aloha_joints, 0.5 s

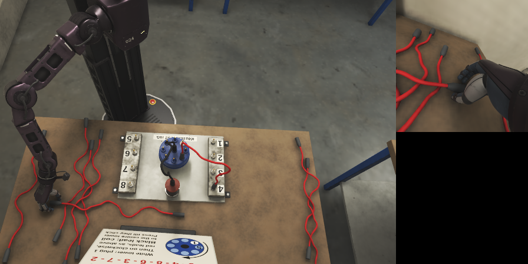R joints 22 80 -77 70 10 -26 145, 330 -625 834, 27 1 -96, 27 -96 7, 33, tips 13 16 105, 20 62 106, 5 62 106, -8 33 56, -18 33 50. Torso joints 769. Base. Camera 849 -466 2069, -26 36 -90, 69 72 8
[0.381, 1.394, -1.349, 1.222, 0.183, -0.447, 2.530, 0.41, 0.013, 0.016, 0.105, 0.020, 0.062, 0.106, 0.005, 0.062, 0.106, -0.008, 0.033, 0.056, -0.018, 0.033, 0.050, 0.769, 0.000, 0.000, 0.000]

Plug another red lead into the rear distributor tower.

[0.380, 1.388, -1.349, 1.215, 0.180, -0.446, 2.531, 0.17, 0.012, 0.024, 0.105, 0.020, 0.050, 0.106, 0.005, 0.050, 0.106, -0.008, 0.033, 0.055, -0.017, 0.033, 0.050, 0.769, 0.000, 0.000, 0.000]
